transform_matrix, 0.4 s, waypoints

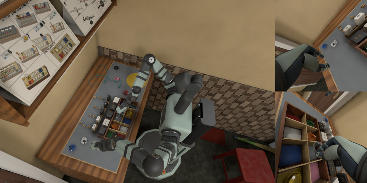R 433 -7 82, 1 2 -100, 76 65 2, 0, tips 13 33 104, 13 47 105, 5 37 53, -9 36 47. L 501 291 160, 1 0 -100, -100 0 -1, 14, tips 12 -21 105, 13 -58 105, 5 -37 62, -8 -34 55. Base. Camera 292 559 1224, 4 -59 -81, -97 -21 10
right matrix: -0.651 0.759 0.008 0.433 0.759 0.651 0.018 -0.007 0.008 0.018 -1.000 0.082; gripper: 0.000; thumb: 0.013 0.033 0.104; index: 0.013 0.047 0.105; middle: 0.005 0.037 0.053; ring: -0.009 0.036 0.047
left matrix: 0.003 -1.000 0.006 0.501 -1.000 -0.003 -0.003 0.291 0.003 -0.006 -1.000 0.160; gripper: 0.014; thumb: 0.012 -0.021 0.105; index: 0.013 -0.058 0.105; middle: 0.005 -0.037 0.062; ring: -0.008 -0.034 0.055
base: 0.000 0.000 0.000

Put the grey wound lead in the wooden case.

right matrix: -0.651 0.759 0.008 0.436 0.759 0.650 0.019 -0.008 0.009 0.018 -1.000 0.075; thumb: 0.016 0.043 0.101; index: 0.016 0.037 0.102; middle: 0.005 0.037 0.054; ring: -0.009 0.037 0.047
left matrix: 0.003 -1.000 0.006 0.501 -1.000 -0.003 -0.003 0.291 0.003 -0.006 -1.000 0.159
